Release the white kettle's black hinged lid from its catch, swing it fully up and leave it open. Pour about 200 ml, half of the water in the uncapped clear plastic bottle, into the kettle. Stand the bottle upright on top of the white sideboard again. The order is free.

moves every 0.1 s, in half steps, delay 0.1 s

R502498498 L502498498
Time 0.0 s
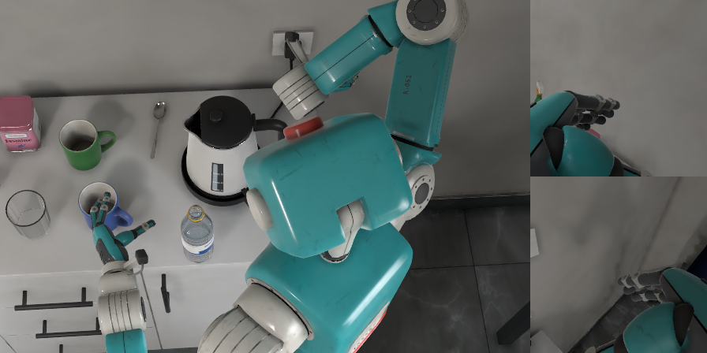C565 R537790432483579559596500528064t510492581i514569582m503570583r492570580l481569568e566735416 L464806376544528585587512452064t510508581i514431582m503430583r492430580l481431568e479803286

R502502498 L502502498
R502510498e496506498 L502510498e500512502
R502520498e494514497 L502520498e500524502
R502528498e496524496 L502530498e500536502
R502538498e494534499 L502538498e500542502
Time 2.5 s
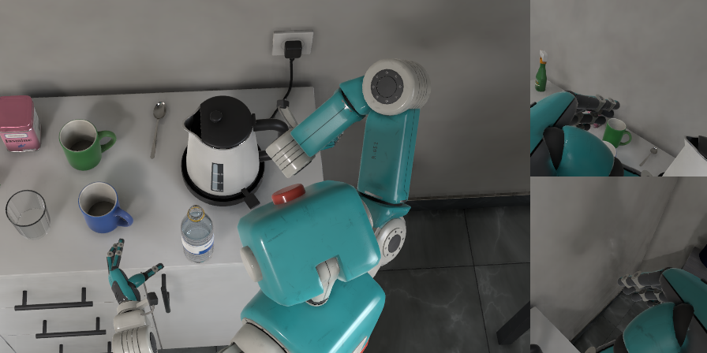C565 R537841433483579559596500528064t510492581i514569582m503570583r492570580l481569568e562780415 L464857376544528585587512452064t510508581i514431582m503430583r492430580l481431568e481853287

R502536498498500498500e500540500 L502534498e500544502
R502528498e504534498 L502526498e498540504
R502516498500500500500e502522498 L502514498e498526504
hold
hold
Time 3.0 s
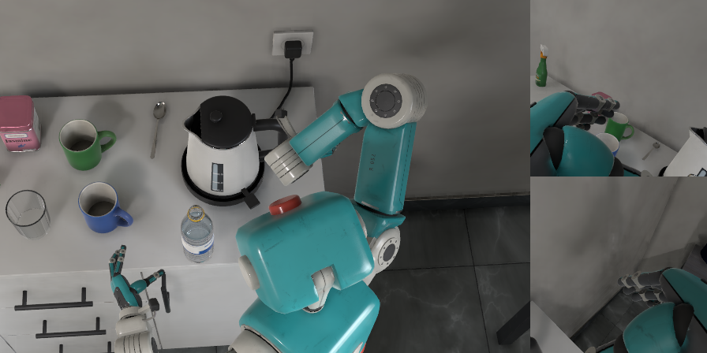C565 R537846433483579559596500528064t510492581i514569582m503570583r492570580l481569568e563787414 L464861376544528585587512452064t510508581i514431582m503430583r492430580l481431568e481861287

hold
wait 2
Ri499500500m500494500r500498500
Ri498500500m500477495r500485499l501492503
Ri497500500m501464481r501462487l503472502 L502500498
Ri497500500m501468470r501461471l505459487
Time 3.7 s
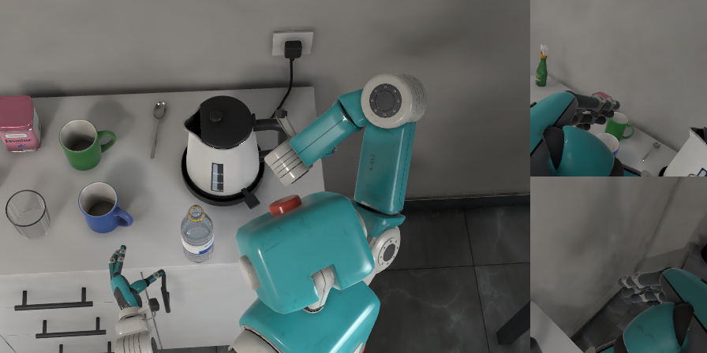C565 R537846433483579559596500528056t510492581i512569582m502546577r492551578l483557571e562787414 L464862376544528585587512452064t510508581i514431582m503430583r492430580l481431568e481861287

Rr501475467l503468471
Rr501493477l501486472
Rm500499495r500499493l500498484
Rm500500496r500500498
Rr500500498l501500498
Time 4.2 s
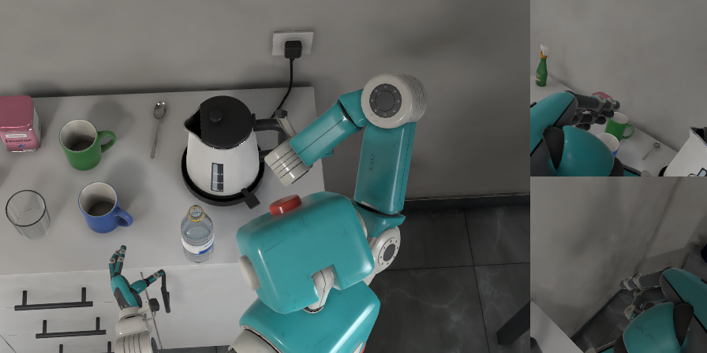C565 R537846433483579559596500528047t510492581i510569582m504529551r493526546l485525541e562787414 L464862376544528585587512452064t510508581i514431582m503430583r492430580l481431568e481861287

R502500502498500500500
R507502505494500501500
R511504511488500503500e522502496
R514506519482498506500e533502493
R514508525477494508500e543506492
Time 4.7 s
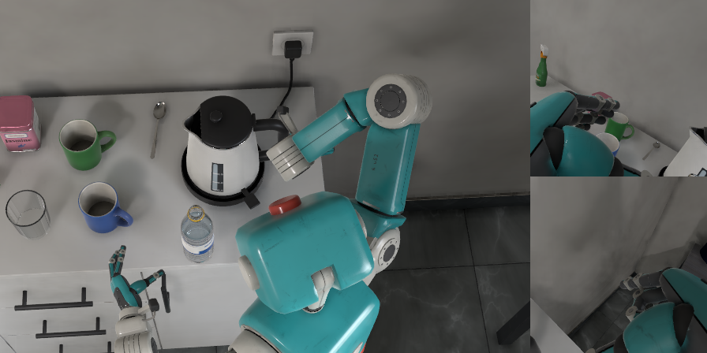C565 R538847435482582554596503528047t510492581i510569582m504529549r493526544l486525540e567787414 L464862376544528585587512452064t510508581i514431582m503430583r492430580l481431568e481861287

R515512527473488513500e551514491
R513514531469482517500e557522491
R509518533470474521500
R503522534474464525500
R495526533479454528500e552552493
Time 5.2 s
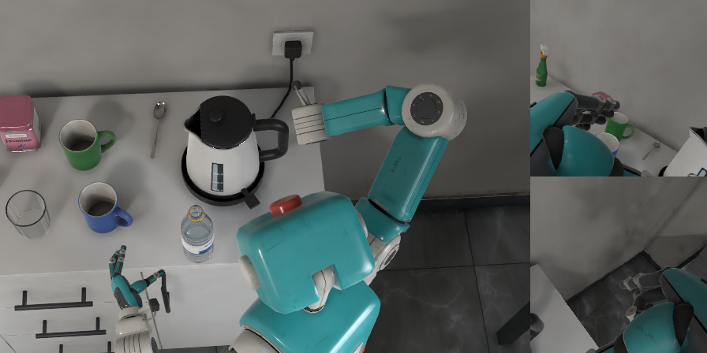C565 R540851443463589526588525540047t510492581i510569582m504529549r493526544l486525540e582794411 L464862376544528585587512452064t510508581i514431582m503430583r492430580l481431568e481861287

R485528532485446530500e546562498
R473528529495438531500e534568503
R462526526505434530500e521566508
R454524522515432527500e509562511
R448522519524430522500e498562516
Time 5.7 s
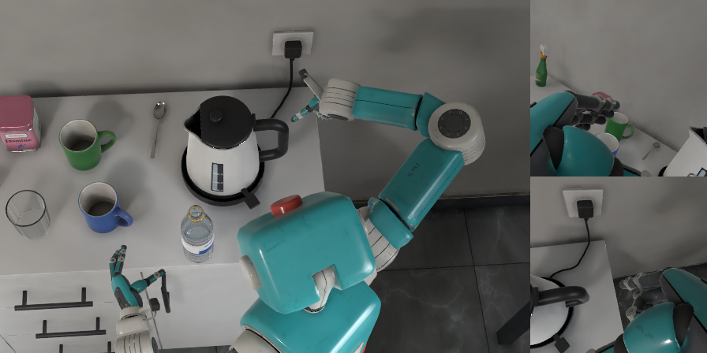C565 R533858450435576492546547575047t510492581i510569582m504529549r493526544l486525540e590810412 L464862376544528585587512452064t510508581i514431582m503430583r492430580l481431568e481861287

R443516515532432517500e486552519
R441510514537438513500e478542522
R443506511539444510500
R448500507539452506500
R456496506537460505500e477522516
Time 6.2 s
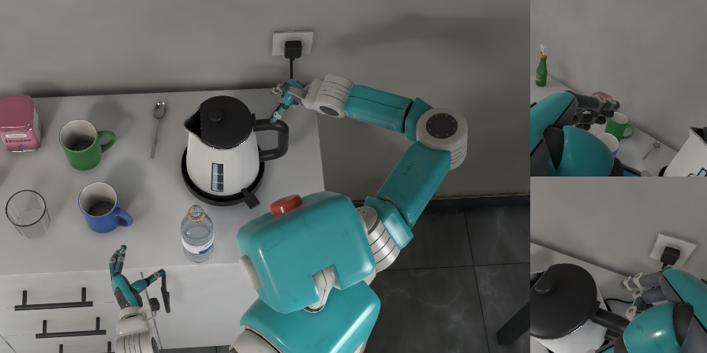C565 R516862455436573477486519597047t510492581i510569582m504529549r493526544l486525540e585821416 L464862376544528585587512452064t510508581i514431582m503430583r492430580l481431568e481862287

R464494503532468503500e479514514
R474494502524478502500e483508512
R484496499516488501500e489502509
Re493500507
hold
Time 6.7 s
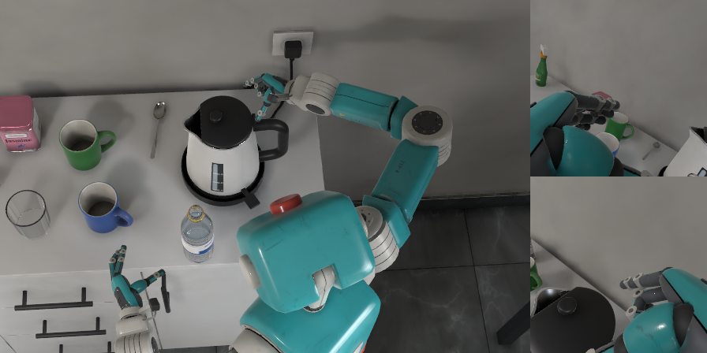C565 R510861456439577480469500595047t510492581i510569582m504529549r493526544l486525540e582823418 L464862376544528585587512452064t510508581i514431582m503430583r492430580l481431568e481861287

hold
hold
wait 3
R501498494
hold
hold
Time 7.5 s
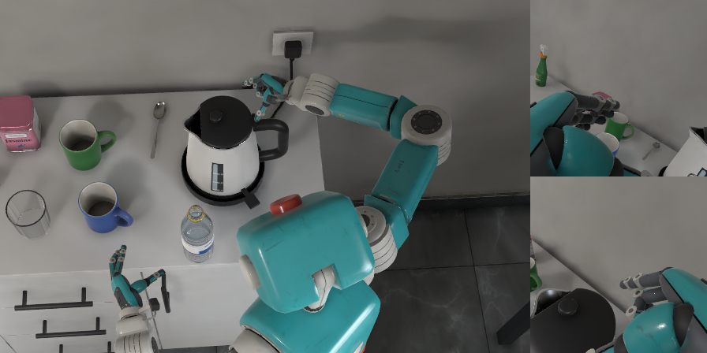C565 R510861456439577480469500595047t510492581i510569582m504529549r493526544l486525540e582823418 L464862376544528585587512452064t510508581i514431582m503430583r492430580l481431568e481861287

hold
R484516499t500507501i500491501
R464536503i500488501
R454546506t500507500i500494500
R456548506t500505500i500497500
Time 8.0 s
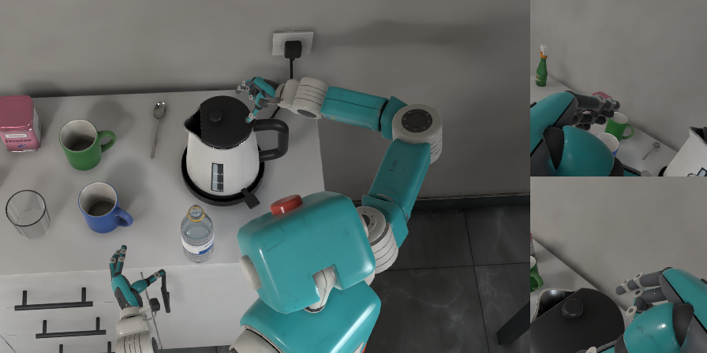C565 R503869458439577480469500595034t510500582i510559583m504529549r493526544l486525540e576827421 L464862376544528585587512452064t510508581i514431582m503430583r492430580l481431568e481861287

R460544502t500504500
R465538495i500496500
R471532493t500511500i500487499m500500499r500500499l500500499
R477528492t500506500i500495500m501500500
R481522494t500499500i500504500
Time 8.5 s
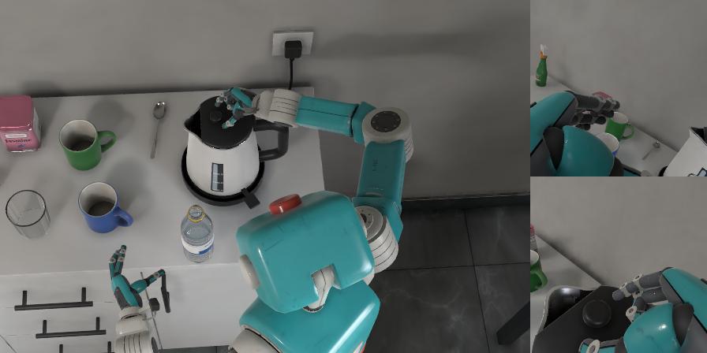C565 R495878457439577480469500595021t510509582i510550583m504529548r493526543l486525539e567834423 L464862376544528585587512452064t510508581i514431582m503430583r492430580l481431568e481861287

R487516493m500500501
R493508493l500500501
hold
hold
Rt500506500i500494500
Rt500511500i500488500
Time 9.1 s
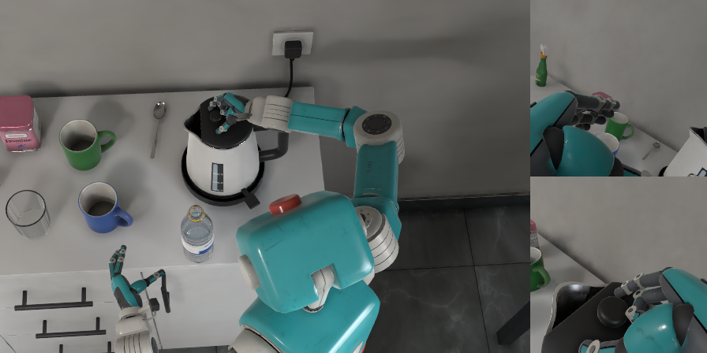C565 R493880457439577480469500595029t510504582i510558583m504529549r493526543l486525540e565835423 L464862376544528585587512452064t510508581i514431582m503430583r492430580l481431568e481861287

Rt500511500i500488500
Rt500506500i500494500
Rt501508498i501491498m500500499l500500499
Rt500504500i500497500
Rt500508498i501491498
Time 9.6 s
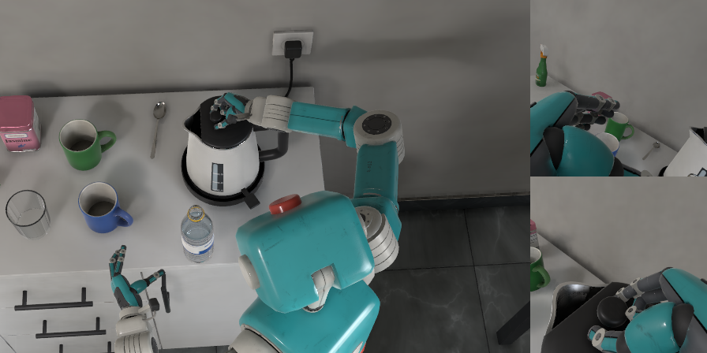C565 R493880457439577480469500595009t510518582i510544582m504529549r493526543l486525539e565835423 L464862376544528585587512452064t510508581i514431582m503430583r492430580l481431568e481861287

Rt501514495i502484494m500500498r500500498l501501499
Rt501511496i502486495l501500498
Ri502491497m500500498r500500498l501500498
Rt501507498m500500498r500500498
Ri501492498m500500498l500500498
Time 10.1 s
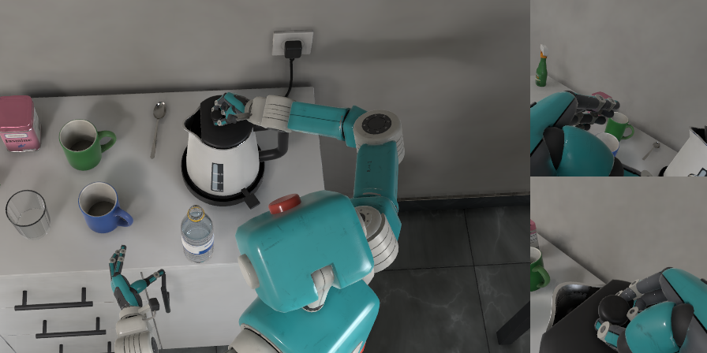C565 R493880457439577480469500595002t511523580i511540582m504529546r493526540l486526537e565835423 L464862376544528585587512452064t510508581i514431582m503430583r492430580l481431568e481861287

Rm500500498r500500498
R502496496
R504492496500500504500t500505499i501493498m500500498r500500498l500501499
R506486495501500508500t500504499i501494498r500501499
R508482497499500510500t500503500i501495499
R510478497499500512500i501496499r500501500
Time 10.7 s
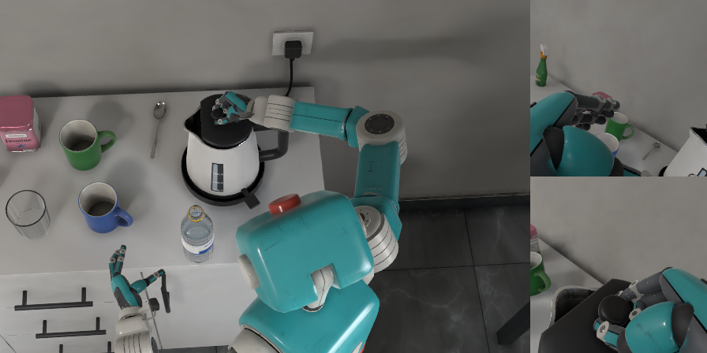C565 R494877457435573480469499595004t511521581i511540582m504529543r494527538l486527535e567835422 L464862376544528585587512452064t510508581i514431582m503430583r492430580l481431568e481861287

R512476495499500514500r500501500
R514476495499500514500t500503499i500497499m500500501
R516478497499500514500t500502499i500498499r500500501l500500501
R516478497499500514500
R518478496499500514500t501503499i500498500m500500501
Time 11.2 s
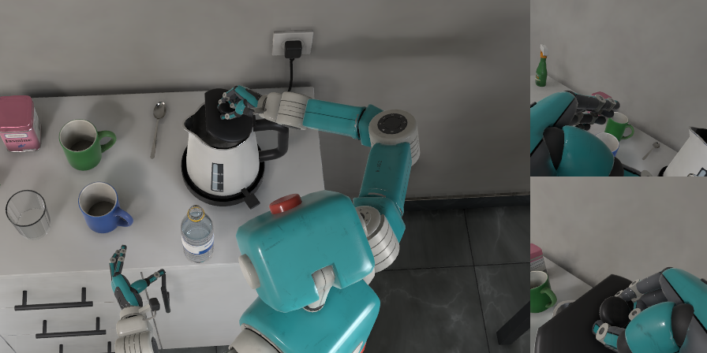C565 R498872457426564480470495595005t510520581i510541582m504529544r494527539l486527535e572833421 L464862376544528585587512452064t510508581i514431582m503430583r492430580l481431568e481861287

R520480496499500516500t502508498i501494499
R522484496499500516500t503513496i502489497m500500499r500501499l500500499
R524484496499500514500t503514495i502488495
R524486496499500514500t503513496m500500498
R524488496499500514500t503512496i501490496r500500499l500501499
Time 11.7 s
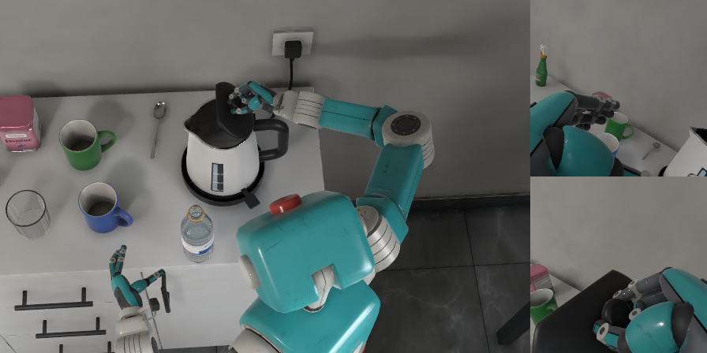C565 R503868458418554479471492595004t509521581i511539581m504529543r494528538l485527535e577831420 L464862376544528585587512452064t510508581i514431582m503430583r492430580l481431568e481861287

R526490496499500514500t504514495i501490497m500501499
R528492495499500514500
R528494495497500514500t504512496i501490497e513502493
R528496497499500514500t504510497i500492497
R528498497499500514500t504507498i500495498
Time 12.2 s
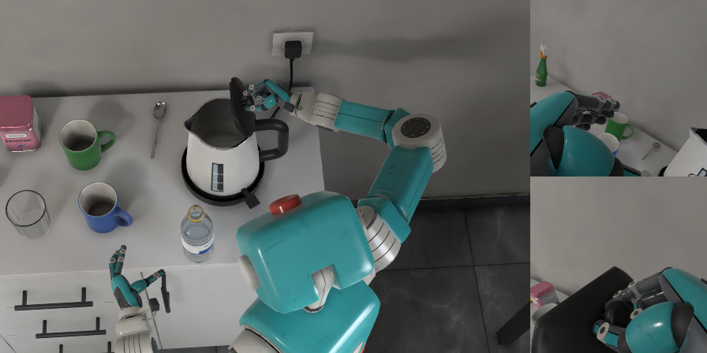C565 R509865458412542479472489595004t511521581i511540582m504530542r494528538l485528534e581830418 L464862376544528585587512452064t510508581i514431582m503430583r492430580l481431568e481861287

R526500496499500512500t501504499i499497499
R522502496499500510500t500502499i500499500m500499502r500500501l501499501
R518502496499500508500t499505499i500495499
Rt500507498i501492498
R504502496t500510497i501489497m500500499
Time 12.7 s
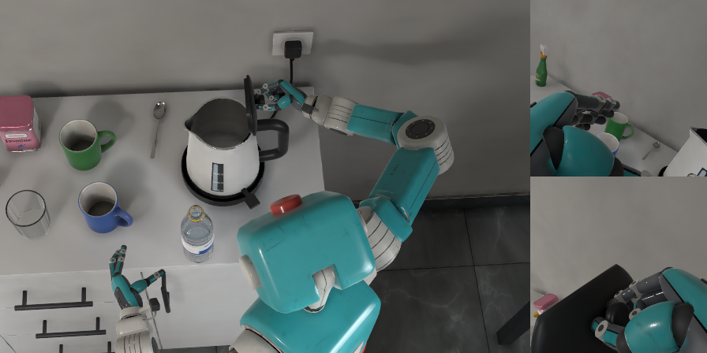C565 R514865458408533479474487595004t512521581i510541582m504529543r494528538l486527535e583829417 L464862376544528585587512452064t510508581i514431582m503430583r492430580l481431568e481861287

Rt499507498i501491498r500500499l500501499
Rt499504499i501494499
Rt499502499i501496499l500501500
Rt500501500i500499500r500500501l500499501
Rt500499500i499501500r500500501l500499501
Rt500498500i499503500
Rt500496500i500504500
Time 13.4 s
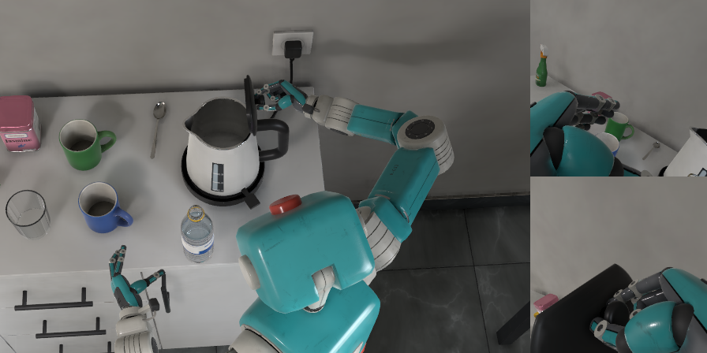C565 R514865458408534479473487595007t513520582i510544583m504529542r494528539l486527535e583829417 L464862376544528585587512452064t510508581i514431582m503430583r492430580l481431568e481861287

Rt499490500i500508499m500500503r500500501l500499501
Rt498492500i500509499m500499505r500500502l501499502
Ri500505499r500499504l501499502
Ri500501500m500500504l500500501
Rt499499500r500499502l500500501
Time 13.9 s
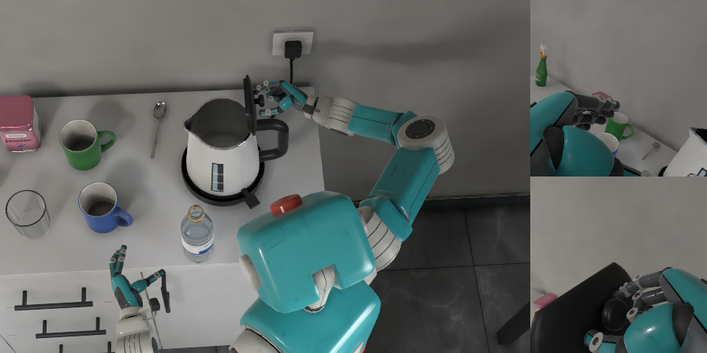C565 R514865458408534479473487595020t511511582i510552582m504528548r494527542l486526537e583829417 L464862376544528585587512452064t510508581i514431582m503430583r492430580l481431568e481861287

R504498496t499494500i499505500l500500501
R522494498t500482500i500517500r500500501
R546492498498504500500i500517499l500500501
R567506484496510502500t500488499l500500501
R575524465493518507500i500502499
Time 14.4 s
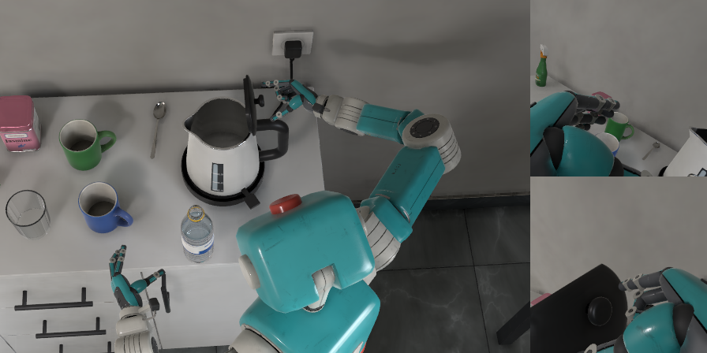C565 R525866456407532483478489597046t510493581i510568582m504529549r494527543l486525539e586825416 L464862376544528585587512452064t510508581i514431582m503430583r492430580l481431568e481861287

R567544448491524509500l500500501
R552560435489526509500
R525568425491524509500
R499570420493520507500
R474570420494514505500
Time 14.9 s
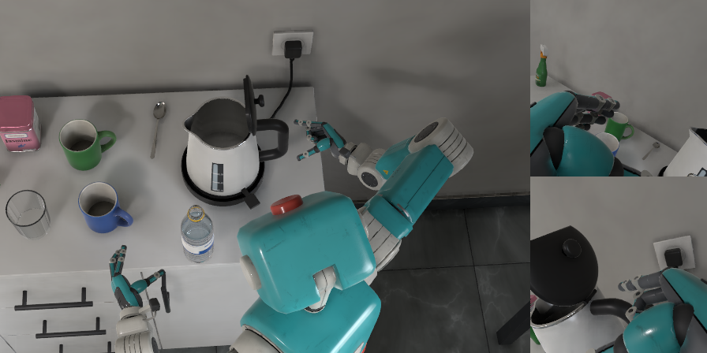C565 R533881441403524499498496600046t510492581i510567583m504529549r494527543l486525539e587829414 L464862376544528585587512452064t510508581i514431582m503430583r492430580l481431568e481861287

R459566422496510504500
R449562424496508504500
R445560427
R441558429498504500500
R441556431498504500500
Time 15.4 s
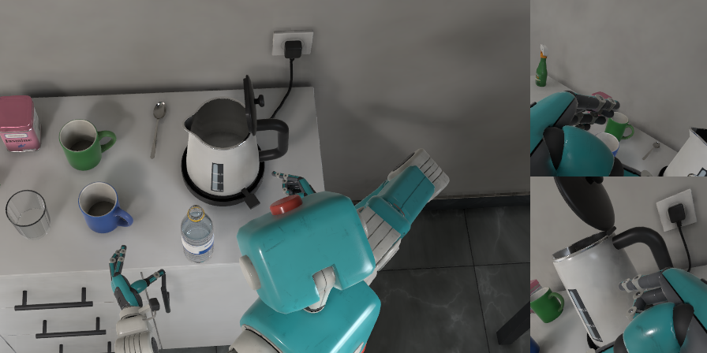C565 R519898422403522506506499600046t510492581i510567582m504529549r494527543l486525539e580850408 L464862376544528585587512452064t510508581i514431582m503430583r492430580l481431568e481861287

R446550437498504502500e451566466
R452544442
R461538453498502500500
R471530465
R484516479
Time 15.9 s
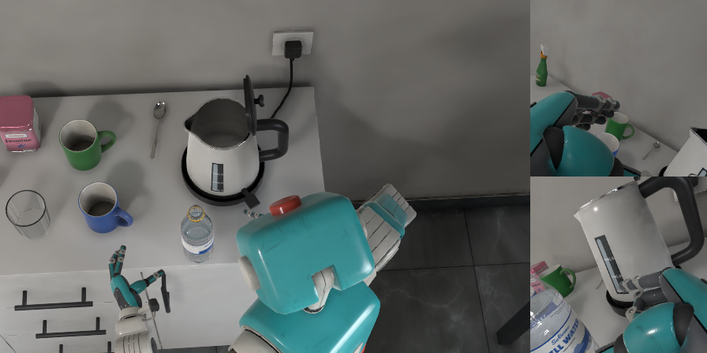C565 R507910408403521508508500600046t510492581i510568582m504529549r494527543l486525539e569864399 L464862376544528585587512452064t510508581i514431582m503430583r492430580l481431568e481861287

hold
R502500498
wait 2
Rt500498499i501505498m500501503r500500501
Rt500492496i502511495m499508516r499499509l500500504
Rt499487493i503515492m498532527r498516528l499505519
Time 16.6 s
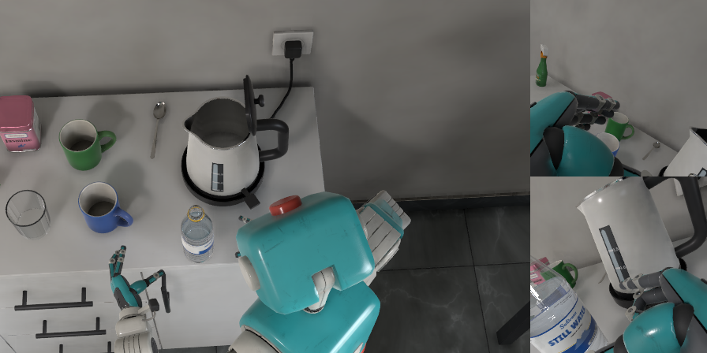C565 R506910408403521508508500600051t510490580i511571581m504530554r494526546l486525540e569865399 L464862376544528585587512452064t510508581i514431582m503430583r492430580l481431568e481861287

Rt498487491i503515490m499553519r496547529l496528529
Rt500490492i502512491m500551504r499559514l493553514
Ri501509492r500545497l493550497
Ri501506494m500511495r501517494l498530485
Ri501504496r500507495l500510490
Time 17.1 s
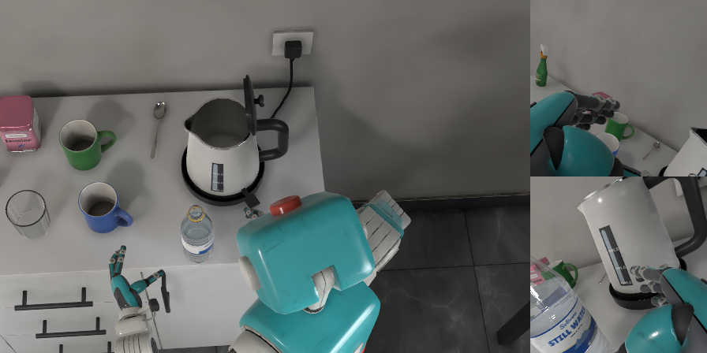C565 R506910408403521508508500600064t510475570i514587572m503588571r492585571l479580557e569865399 L464862376544528585587512452064t510508581i514431582m503430583r492430580l481431568e481861287

Rl501504495
Rr500503498
hold
hold
hold
hold
hold
Ri500501498
Ri500501498
Ri500501498
hold
Ri500502497
Ri500502497
Ri500502497
hold
hold
hold
Ri500502498
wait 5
Ri500501498
Ri500501498
Ri500501498
hold
hold
Ri500502497
hold
hold
hold
Ri501502498
hold
hold
hold
R480502502t500502502i500493504m500496504r500495504l501497504
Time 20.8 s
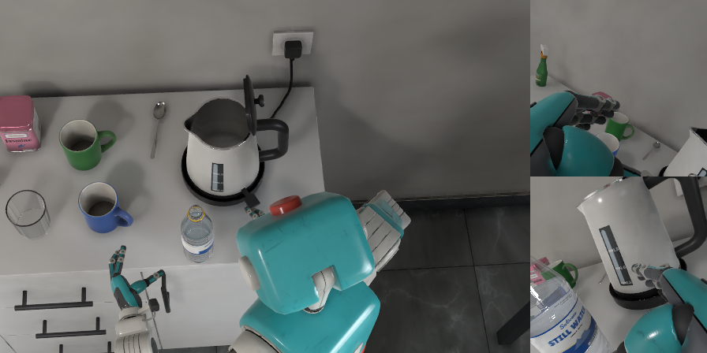C565 R506910408403521508508500600064t510475570i514588571m503588571r491588568l480583554e569865399 L464862376544528585587512452064t510508581i514431582m503430583r492430580l481431568e481861287

R456506504t500504504i500492505m500495504
R444508503t500504503i500494503m500495504r500495504l501497504
R442510503t500503502i500499500m500495503r500496503l501496504
R446510503t500502501i500501498l501497503
R452508502t500502502i500502498
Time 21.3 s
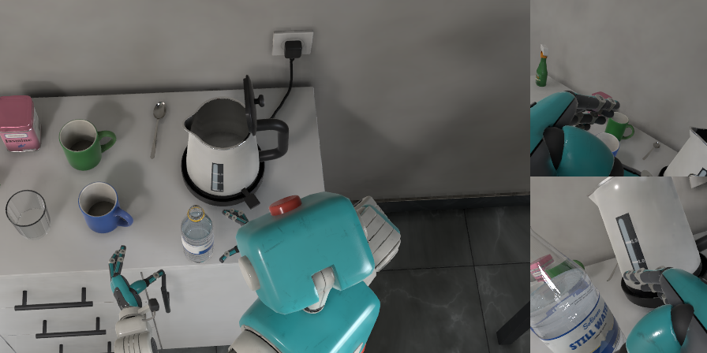C565 R494912409403521508508500600064t510479574i514578578m503581576r492582573l481578560e558868396 L463862376544528585587512452064t510508581i514431582m503430583r492430580l481431568e481861287

R460508502i500501498
R466508501t500502501i500504497
R474504502i500504497
R482502502
R490502499
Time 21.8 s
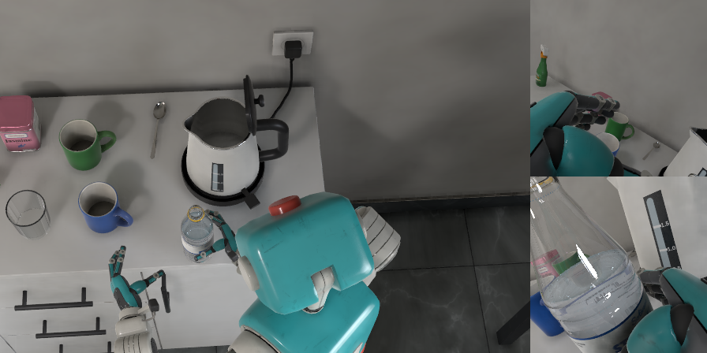C565 R484914410403521508508500600064t510483576i514579578m503580577r492581574l481577561e549870393 L463862376544528585587512452064t510508581i514431582m503430583r492430580l481431568e481861287

R498500498i500502497
Ri501502497
Rt500502502i500495502m500494504r500494504l500495504
Rt500511506i500491505m500488506r500488506l500490508
Ri500497501m500488505r500488505l500490507
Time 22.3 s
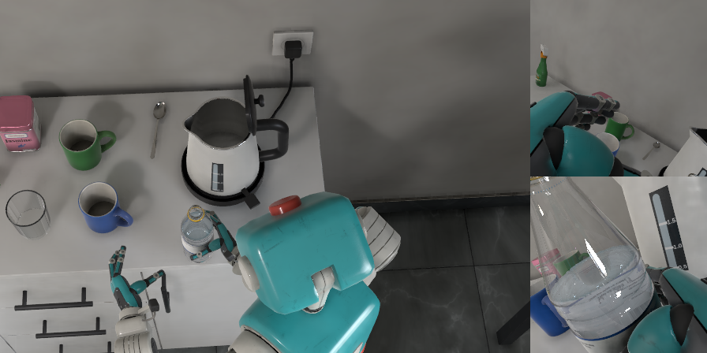C565 R483914410403521508508500600064t510484577i514578578m503577579r492577576l481575563e549870392 L463862376544528585587512452064t510508581i514431582m503430583r492430580l481431568e481861287

Rm500488502r500488503l500491506
Rt500505501m500490500r500488501l501492504
Rt500507502i500495502m500499500r500499500l500503498
Rt501523503i500488505m500497501r500499500l500501500
Rt502537500i499481505m500494501l500499500
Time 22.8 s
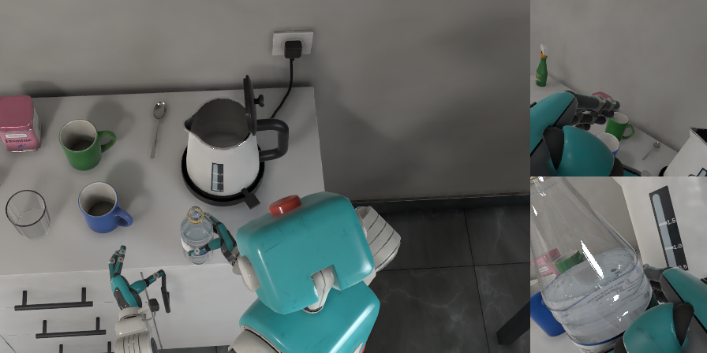C565 R483914410403521508508500600064t510495582i514571580m503566583r491567580l481567568e549870392 L463862376544528585587512452064t510508581i514431582m503430583r492430580l481431568e481861287

Rt501536498i499483503m500489500r500493501
Rt501534497i500480503m500484499r501491501l500499500
Rr501491501l500502499
Rt500532496i500482503
Rl500503498
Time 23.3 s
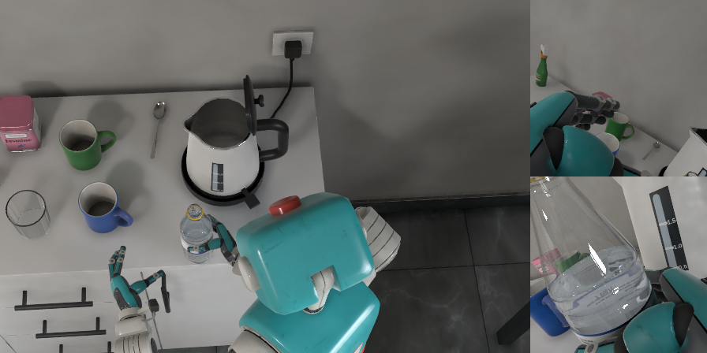C565 R483914410403521508508500600056t511501583i514568582m503565583r492565580l481567568e549870392 L463862376544528585587512452064t510508581i514431582m503430583r492430580l481431568e481861287

hold
hold
R502500502
R504500504
hold
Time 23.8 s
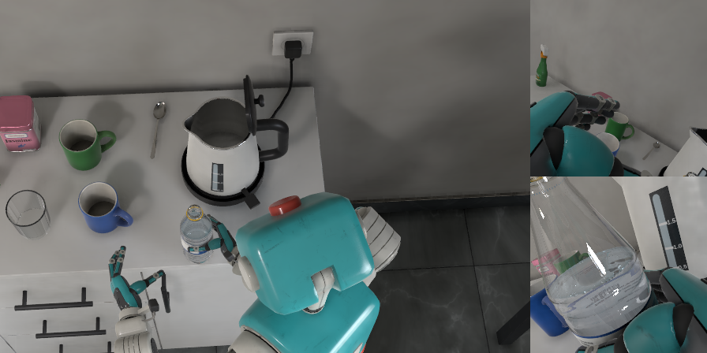C565 R483914410403521508508500600056t510500583i514567582m503564583r492565580l481569567e549870392 L463862376544528585587512452064t510508581i514431582m503430583r492430580l481431568e481861287

R502500502
hold
hold
R502484500t499534497m500487499l500501500
R504468500
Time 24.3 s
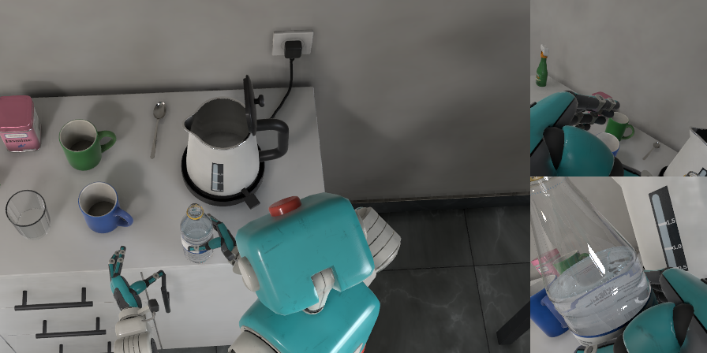C565 R483914410403522508508500600056t510500583i514567582m503564583r492565580l481569567e550870393 L463862376544528585587512452064t510508581i514431582m503430583r492430580l481431568e481861287

R508450497
R514436495500500502500t503534497i500484503m501487499l500499501
R520426494496502504500
R522428498491504507500t505533497i500483502l500498501
R507446513483508510500
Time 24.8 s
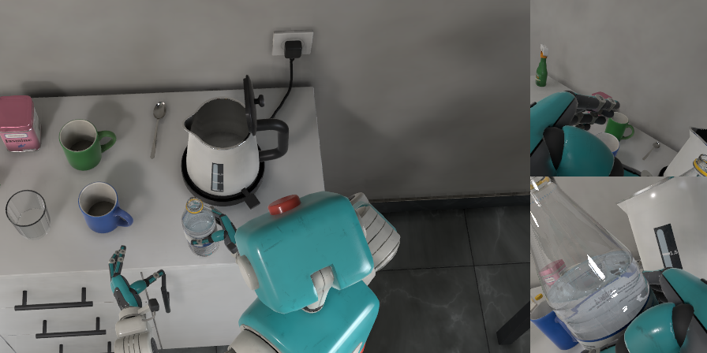C565 R486900409402520509509503600057t507500583i514569582m502564583r491565580l481569567e561865401 L464862376544528585587512452064t510508581i514431582m503430583r492430580l481431568e481861287

R489464529475512514500
R477476538471512517500
R474480541471512517500
R476482540471514517500t505533497i499484502r500491501l500501499
R477482538471514517500
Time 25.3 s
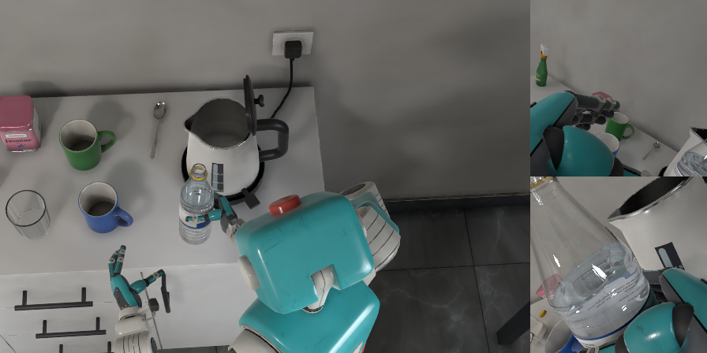C565 R481891420402509517519530594056t509500583i514567582m502564583r491565580l481568568e559864403 L463862376544528585587512452064t510508581i514431582m503430583r492430580l481431568e481861287

R477482536471512517500
R479482536471510515500
R485482530471508515500
R492482521469506517500
R499482514470504519500
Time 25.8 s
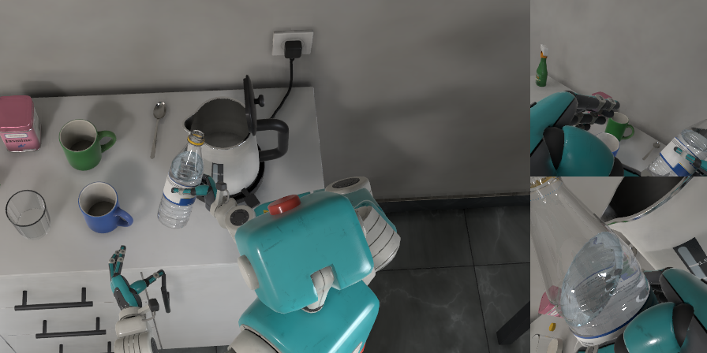C565 R476887428403501523520554582056t510500583i513567582m502564583r491565581l481569567e555862406 L463862376544528585587512452064t510508581i514431582m503430583r492430580l481431568e481861287

R505482508472502519500
R506484503473500517500
R506486503475500514500
R504488504479500512500
R504490504483500510500t502532497m501486499r501492501l500501500
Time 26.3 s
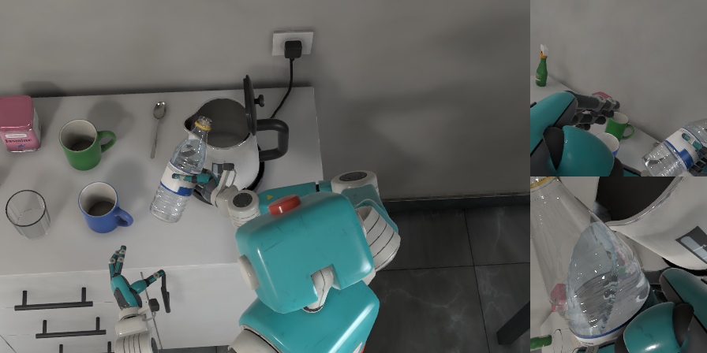C565 R477883430404492526511575565056t510500583i513567582m502564583r491565581l481569567e558860408 L464862376544528585587512452064t510508581i514431582m503430583r492430580l481431568e481861287

R504494500491500507500
hold
R502496498l500498501
hold
R502496498498500500500
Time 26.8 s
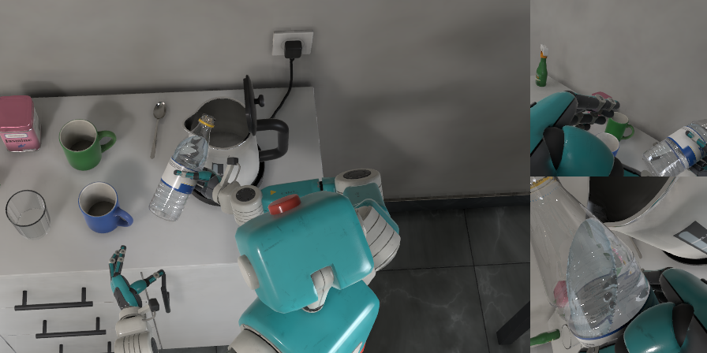C565 R477883431404490526508579561056t508500583i513567582m502565583r491565581l481569567e559860408 L464862376544528585587512452064t510508581i514431582m503430583r492430580l481431568e481861287

R504492498492498503500
R506488497487496507500t504532497l500501499
R506488499483496510500
R504488500479498512500
R502488500475500514500
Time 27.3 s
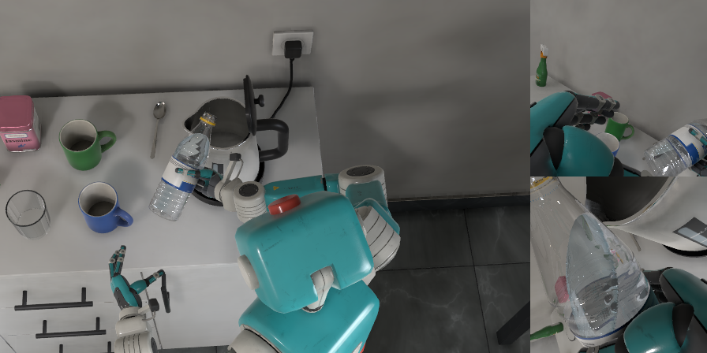C565 R478881431404487525502585553056t509500583i513567582m502565583r491565581l481569567e561858410 L464862376544528585587512452064t510508581i514431582m503430583r492430580l481431568e481861287

R502486496473500517500
R500488496477500514500t503537493i500480503m500486498r501496500
R500490496481500512500
R500488496483500512500
R501488494483500512500
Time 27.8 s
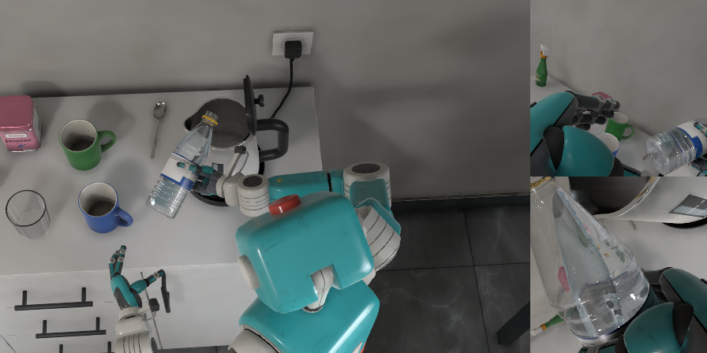C565 R478878430406480529490594533056t507501583i515569582m502565583r492567580l481569567e563857410 L464862376544528585587512452064t510508581i514431582m503430583r492430580l481431568e481861287

R499486494481500512500
R500484496479500512500
R500484496481500512500
R502484498483500512500
R502486498485500509500
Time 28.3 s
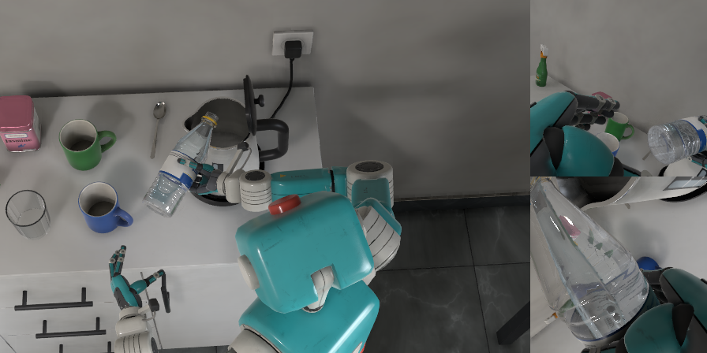C565 R477875430409476532481596518056t507501582i515569582m502565583r492567580l481569567e564856411 L464862376544528585587512452064t510508581i514431582m503430583r492430580l481431568e481861287

R502488498489500507500
R502490498490500505500
R502490500492500505500
hold
hold
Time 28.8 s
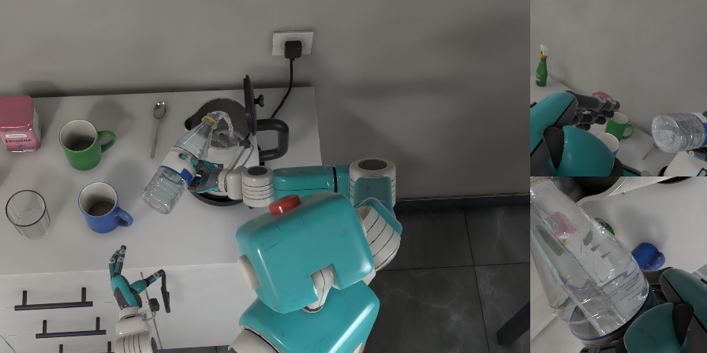C565 R478872430410474535475596509056t508501583i515569582m502565583r492566580l481569567e564856411 L464862376544528585587512452064t510508581i514431582m503430583r492430580l481431568e481861287

hold
hold
hold
hold
hold
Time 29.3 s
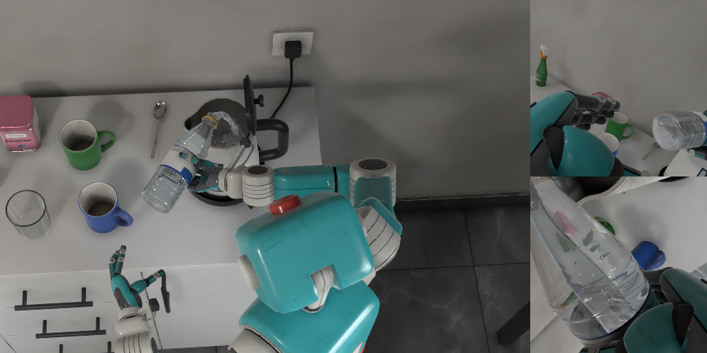C565 R478872430410474535475596509056t508501583i515569582m502565583r492566580l481569567e564856411 L464862376544528585587512452064t510508581i514431582m503430583r492430580l481431568e481861287

hold
hold
hold
hold
hold
